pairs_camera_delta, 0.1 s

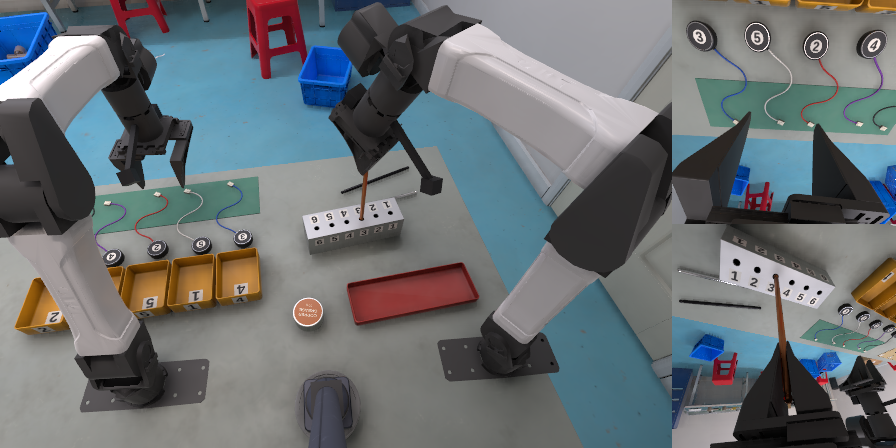R 50 -95 604, -34 29 89, -66 60 -45, 7. L -339 -80 683, 0 55 84, -100 1 -1, 75. Camera 635, 0 -58 -81

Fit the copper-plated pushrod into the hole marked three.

R: position x=-1 y=+2 z=+6 rotation rx=-0.4 ry=+0.3 rz=-0.1 grip=-7 | L: position x=+0 y=+0 z=+0
